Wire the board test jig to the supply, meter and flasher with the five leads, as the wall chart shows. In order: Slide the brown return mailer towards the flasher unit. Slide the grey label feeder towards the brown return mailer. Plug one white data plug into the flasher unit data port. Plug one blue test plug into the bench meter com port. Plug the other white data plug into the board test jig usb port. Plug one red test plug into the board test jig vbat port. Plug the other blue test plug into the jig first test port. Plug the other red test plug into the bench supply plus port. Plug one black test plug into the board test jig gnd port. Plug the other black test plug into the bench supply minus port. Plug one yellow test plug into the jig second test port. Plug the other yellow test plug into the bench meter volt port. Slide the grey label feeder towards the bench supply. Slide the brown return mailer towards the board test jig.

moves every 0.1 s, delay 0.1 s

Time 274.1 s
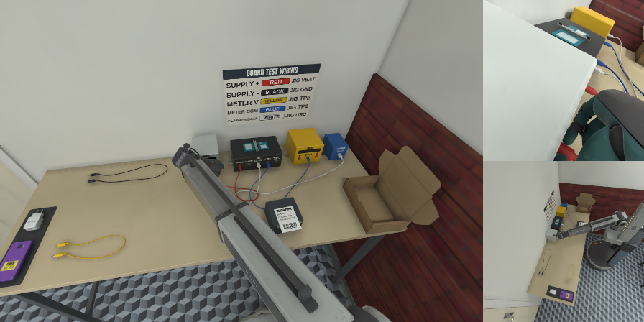C548 R462708422494596527597500522001t519532605i519562605m507532572r492528566l482531557e453655379 E500546

R501499500i500499500m499503510l500500505
R501493499m499502507r500501504l500500505
R501487498t499498500i499502500m500501503r500501503l500500505
R502484494m500501503r500501503
R503484490501500500500
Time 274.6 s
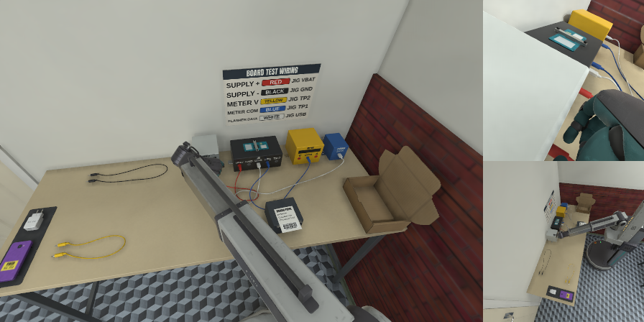C548 R462704421494596527597500522004t518531604i518564605m506535585r492530576l482531568e454653378 E500546

R504483482503500501500t500499500r500501502l501501502
R505484476504500501500
R505487477504500501500l500501501
R504491484503500500500
R502496493
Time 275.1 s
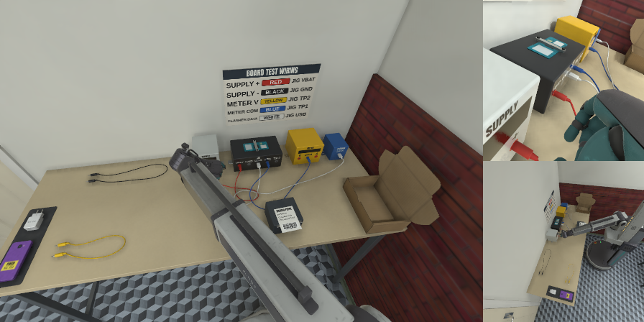C547 R464696411492594533597500522007t517530604i518566605m506536587r492532578l482532570e457646366 E500546

R501499499
hold
hold
B500501500
B499505500
B498511500
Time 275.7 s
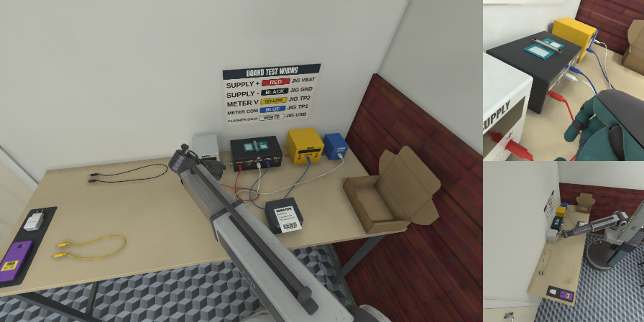C548 R464696410493594533597500522007t518530604i518566605m506536587r492532578l482532570e457645364 E500546

B497517500
B496523500
R500500500 B495528500
B494533500
B493538501
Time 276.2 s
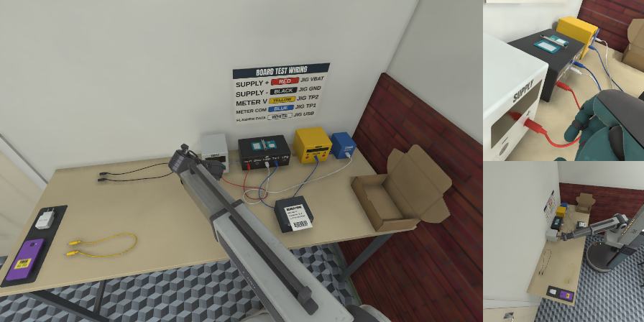C546 R469687417492594533597500523007t518530604i518566605m506536587r492532578l482532570e463637371 E500546

B493542501
B492546500
B491549500
B491552500
B490554500
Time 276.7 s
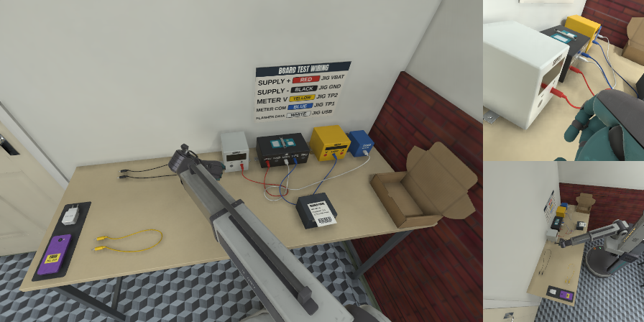C546 R463693416493594533598500522007t518530604i518566605m506536587r492532578l482532570e458643370 E500546

B490556501
B490557501
B490557500
B490556500
B490555500
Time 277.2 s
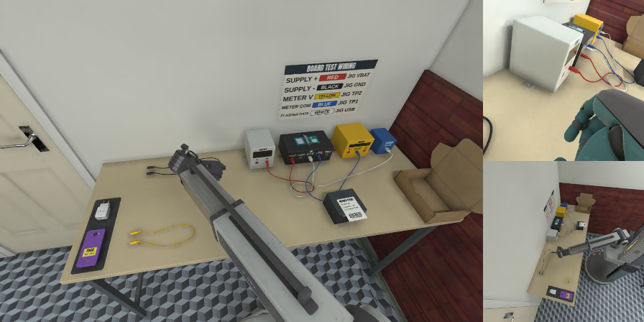C546 R466694417493594534598500521007t518530604i518566605m506536587r492532578l482532570e458644371 E500546

B490554500
B491552501
B492549501
B492545500
B492541500
